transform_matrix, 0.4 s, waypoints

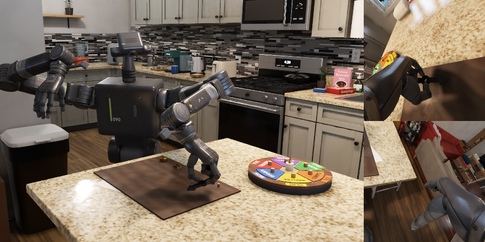R 412 -156 193, 0 0 -100, 100 0 0, 96, tips 15 -12 123, 21 106 124, 4 106 125, -13 107 122, -28 104 102. L 587 427 38, 0 0 -100, -25 -97 0, 10, tips 18 -29 107, 18 -63 108, 6 -44 64, -10 -41 57, -22 -41 51. Base. Camera 1620 566 484, -95 -19 -23, -20 98 1
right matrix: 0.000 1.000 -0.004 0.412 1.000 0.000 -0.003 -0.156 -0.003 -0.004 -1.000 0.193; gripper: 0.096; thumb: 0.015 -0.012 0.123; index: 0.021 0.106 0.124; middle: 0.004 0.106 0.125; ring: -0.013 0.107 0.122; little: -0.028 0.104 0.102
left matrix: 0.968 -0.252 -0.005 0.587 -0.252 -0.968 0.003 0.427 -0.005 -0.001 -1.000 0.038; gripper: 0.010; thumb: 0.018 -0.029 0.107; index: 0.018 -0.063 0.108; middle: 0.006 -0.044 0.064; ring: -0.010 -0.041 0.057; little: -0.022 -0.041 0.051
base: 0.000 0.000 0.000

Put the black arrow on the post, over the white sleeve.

right matrix: 0.001 1.000 -0.003 0.410 1.000 -0.001 -0.004 -0.155 -0.004 -0.003 -1.000 0.193
left matrix: 0.762 -0.647 -0.003 0.536 -0.647 -0.762 0.004 0.496 -0.005 -0.001 -1.000 0.092; gripper: 0.000; thumb: 0.017 -0.032 0.105; index: 0.019 -0.058 0.106; middle: 0.006 -0.045 0.063; ring: -0.011 -0.044 0.055; little: -0.022 -0.042 0.051
